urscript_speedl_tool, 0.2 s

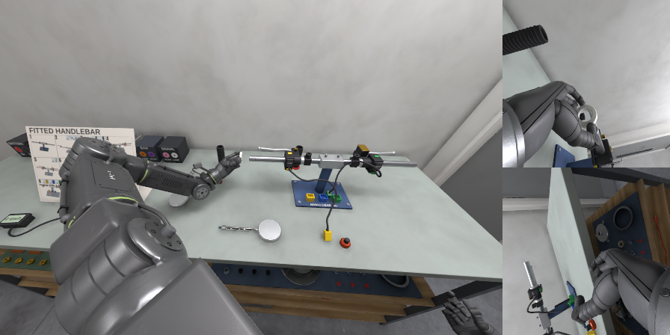R 508 509 117, -31 -38 87, 43 77 48, 31, tips 12 9 91, 13 69 91, 5 36 62, -8 34 55, -18 32 50. L -36 380 524, 90 -44 4, -5 -20 -98, 21, tips 14 -16 91, 14 -61 91, 5 -38 53, -9 -36 47, -18 -35 42. Base. Head 43 40. Camera 551, 0 64 77, 100 0 0

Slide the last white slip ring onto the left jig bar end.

speedl(in_tool([0.000, 0.000, 0.000, 0.00, 0.00, 0.00]), a=5) # right
rq_move(156) # right
set_thumb([0.000, 0.000, 0.000]) # right
set_index([0.000, 0.000, 0.000]) # right
set_middle([0.000, 0.000, 0.000]) # right
set_ring([0.000, 0.000, 0.000]) # right
set_little([0.000, 0.000, 0.000]) # right
speedl(in_tool([-0.020, 0.024, 0.041, -0.10, 0.16, -0.01]), a=5) # left
rq_move(237) # left
set_thumb([0.000, 0.000, 0.000]) # left
set_index([0.000, 0.000, 0.000]) # left
set_middle([0.000, 0.000, 0.000]) # left
set_ring([0.000, 0.000, 0.000]) # left
set_little([0.000, 0.000, 0.000]) # left
set_base([0.000, 0.000, 0.00])
set_head([0.00, 0.00])
